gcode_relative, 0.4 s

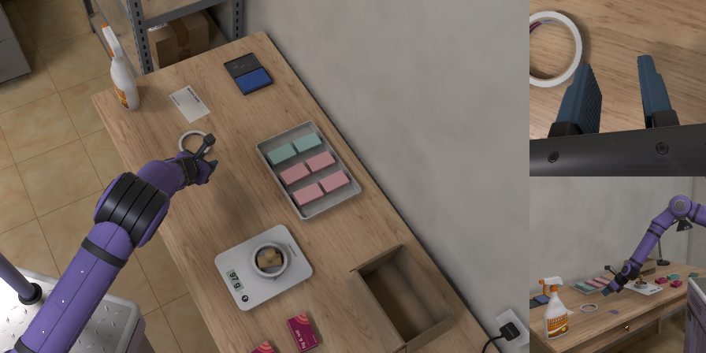R 346 731 76, 22 70 -68, 95 -30 0, 34. Camera 651 -5 1415, -9 48 -87, 96 27 5

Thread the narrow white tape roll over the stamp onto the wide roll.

G91 G1 X-73.9 Y55.6 Z-7.8 A-0.2 B0.4 C12.6 S42.9
